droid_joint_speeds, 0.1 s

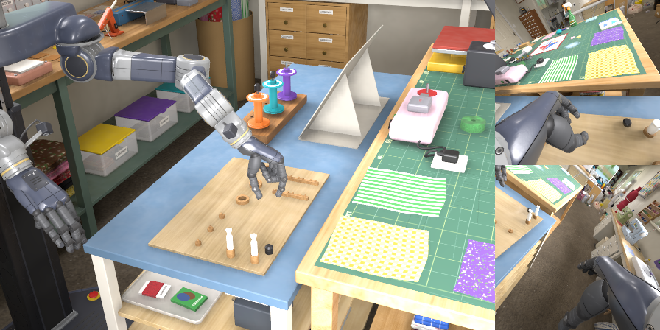R joints 43 49 -34 118 35 -115 18, 457 -258 173, 0 0 -100, 100 0 0, 96, tips 15 -12 123, 21 106 124, 4 106 125, -13 107 122, -28 104 102. L joints 24 82 -83 64 46 -73 88, 693 154 102, 15 -22 -97, -79 -62 2, 17, tips 15 -24 125, 15 -70 126, 6 -43 74, -10 -40 66, -21 -39 59. Torso joints 528. Base. Camera 1282 -827 808, -48 73 -48, 85 53 -5

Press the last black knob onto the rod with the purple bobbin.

[0.02, -0.05, -0.02, 0.01, -0.03, 0.03, -0.02, 0.00, 0.000, 0.000, 0.000, 0.000, 0.000, 0.000, 0.000, 0.000, 0.000, 0.000, 0.000, 0.000, 0.000, 0.000, 0.000, -0.78, -0.08, -0.03, -0.95, -0.06, 0.28, 0.02, 0.83, 0.000, 0.000, 0.000, 0.000, 0.000, 0.000, 0.000, 0.000, 0.000, 0.000, 0.000, 0.000, 0.000, 0.000, 0.000, 0.013, 0.000, 0.000, 0.00]
